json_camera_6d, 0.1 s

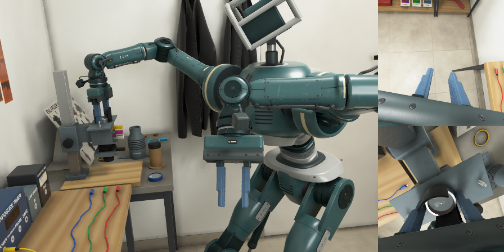R -322 -30 1368, 8 96 27, 19 -28 94, 62. L 82 139 678, -4 97 -23, -98 1 22, 32. Base. Camera 562, -7 -96 -27
{"right": {"position": [-0.322, -0.030, 1.368], "rotation": [-0.979, 0.024, 0.202, 0.188, -0.281, 0.941], "gripper": 0.062}, "left": {"position": [0.082, 0.139, 0.678], "rotation": [-0.217, -0.232, -0.948, -0.975, 0.010, 0.221], "gripper": 0.032}, "base": [0.000, 0.000, 0.000]}

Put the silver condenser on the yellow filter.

{"right": {"position": [-0.322, -0.030, 1.368], "rotation": [-0.979, 0.025, 0.202, 0.187, -0.280, 0.941], "gripper": 0.074}, "left": {"position": [0.082, 0.139, 0.678], "rotation": [-0.216, -0.233, -0.948, -0.975, 0.010, 0.220], "gripper": 0.032}, "base": [0.000, 0.000, 0.000]}
